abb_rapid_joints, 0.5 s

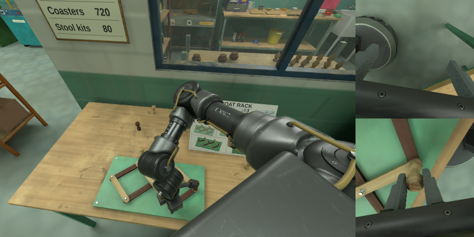R joints 75 9 -120 126 -72 -31 119, 288 -113 90, 0 0 -100, -100 5 0, 25. L joints 93 74 -122 125 -65 -16 -125, 331 450 163, 0 0 -100, 99 13 0, 110. Torso joints 893. Base. Camera 119 -42 770, 59 -36 -72, -52 -85 0
T_ROB_R: MoveAbsJ [74.5,8.6,-120.0,125.5,-71.8,-31.0,119.0], vmax, fine, tool0;
T_ROB_R: g_MoveTo 25.2;
T_ROB_L: MoveAbsJ [92.9,73.7,-121.8,125.1,-65.3,-15.6,-125.1], vmax, fine, tool0;
T_ROB_L: g_MoveTo 110.0;
Set_torso [893.0];
Set_base [0.0,0.0,0.0];

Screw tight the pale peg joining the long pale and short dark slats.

T_ROB_R: MoveAbsJ [74.6,8.5,-119.9,125.6,-71.9,-30.9,119.9], vmax, fine, tool0;
T_ROB_R: g_MoveTo 47.2;
Set_base [0.1,0.0,0.0];
